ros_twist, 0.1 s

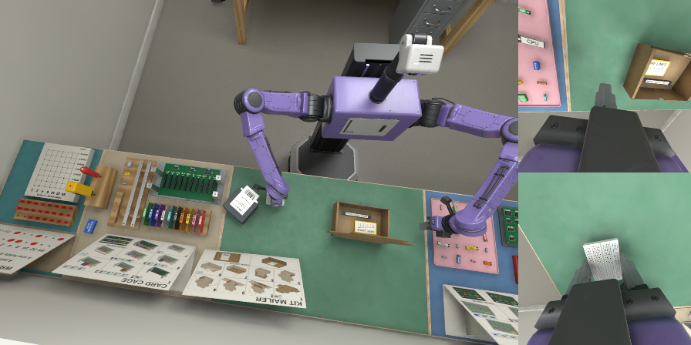R 419 -368 41, 0 0 -100, 100 -2 0, 54. L 520 231 139, -2 -17 -98, -10 -98 17, 0. Base. Camera 660 -410 1243, -29 -3 -96, -6 100 -2

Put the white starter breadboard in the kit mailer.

right_twist: {linear: {x: 0.001, y: 0.004, z: 0.154}, angular: {x: 0.00, y: 0.00, z: 0.00}}
right_gripper: {position: 0.049}
left_twist: {linear: {x: 0.000, y: 0.000, z: 0.000}, angular: {x: 0.00, y: 0.00, z: 0.00}}
left_gripper: {position: 0.000}
cmd_vel: {linear: {x: 0.000, y: 0.000}, angular: {z: 0.00}}
